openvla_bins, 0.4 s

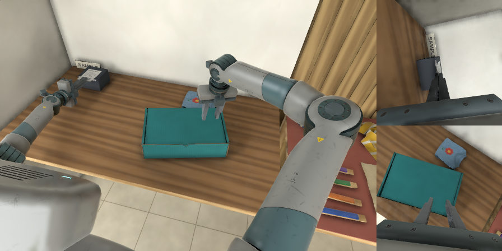R 86 -39 972, -8 51 86, 98 -12 16, 41. L -534 -234 1287, 23 -58 78, 7 -79 -60, 0. Base. Camera 840, 3 -71 -70

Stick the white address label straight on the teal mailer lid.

128 128 128 128 128 128 81 127 131 120 128 128 128 0 128 128 128
